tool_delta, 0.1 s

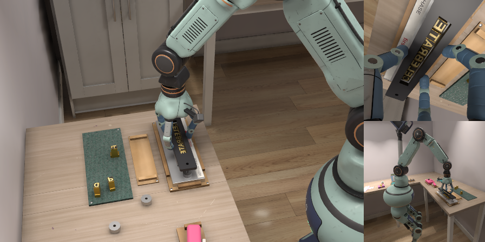R -20 853 933, 2 100 1, -98 2 -22, 59, tips 0 -36 150, 33 19 147, -33 19 147. Base. Camera 922, 0 65 76, 100 0 0

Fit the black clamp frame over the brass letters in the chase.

R500501505500500500485t500511498i495491498m505491498 B500500500
